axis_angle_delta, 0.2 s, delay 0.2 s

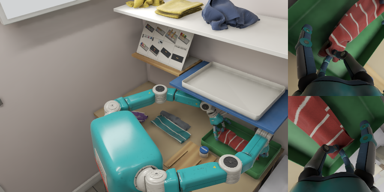R 700 -252 70, 25 17 -95, 26 -96 -10, 0, tips 0 2 120, 75 0 122, 0 16 120, -75 0 122. L 647 -31 78, 32 -45 -83, 21 -83 52, 1, tips 0 -7 120, 75 0 122, 0 -21 121, -75 0 121. Base. Camera -170 -796 1153, 31 75 -59, 90 -43 -8

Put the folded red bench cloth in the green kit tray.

right position: 0.1 0.0 -0.5; rotation: -0.88 0.47 0.00 1.1; thumb: 0.0 1.0 -0.8; index: 0.1 0.0 0.0; middle: 0.0 -1.8 -1.0; ring: -0.1 0.0 0.0
left position: 0.0 -0.1 -0.5; rotation: 0.92 0.40 0.01 0.9; gripper: 0.0; thumb: 0.0 -1.0 -0.8; index: 0.0 0.0 -0.1; middle: 0.0 1.7 -0.8; ring: 0.0 0.0 0.0
base: 0.0 0.0 0.0
